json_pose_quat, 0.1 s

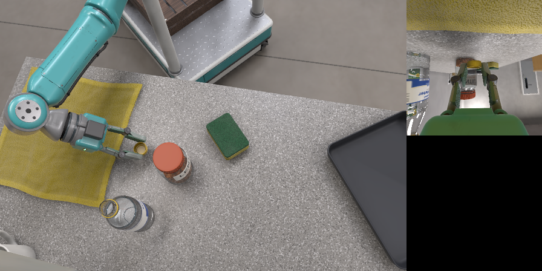R 832 -580 961, 54 54 -65, -71 71 0, 30. Camera 1139 -523 1664, -31 11 -94, 59 80 -11
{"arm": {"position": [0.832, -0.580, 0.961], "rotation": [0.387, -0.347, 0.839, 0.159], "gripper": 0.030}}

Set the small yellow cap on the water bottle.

{"arm": {"position": [0.844, -0.579, 1.003], "rotation": [0.366, -0.364, 0.844, 0.145], "gripper": 0.020}}
